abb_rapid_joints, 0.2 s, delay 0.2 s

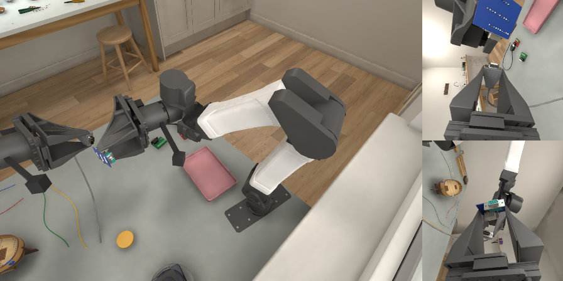R joints 29 -14 144 -50 28 89, 236 -6 268, -3 100 8, -16 -8 98, 44. L joints 24 -16 123 10 44 71, 307 25 255, 27 -91 -32, -11 30 -95, 30. Camera -96 -40 639, 53 -33 -78, -53 -85 0
T_ROB_R: MoveAbsJ [29.2,-13.7,143.9,-49.6,28.1,89.2], vmax, fine, tool0;
T_ROB_R: g_MoveTo 43.8;
T_ROB_L: MoveAbsJ [23.9,-15.9,123.5,9.8,43.9,70.5], vmax, fine, tool0;
T_ROB_L: g_MoveTo 30.2;

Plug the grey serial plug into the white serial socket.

T_ROB_R: g_MoveTo 33.8;
T_ROB_L: MoveAbsJ [22.1,-20.9,135.0,-17.4,37.0,79.6], vmax, fine, tool0;
T_ROB_L: g_MoveTo 20.1;
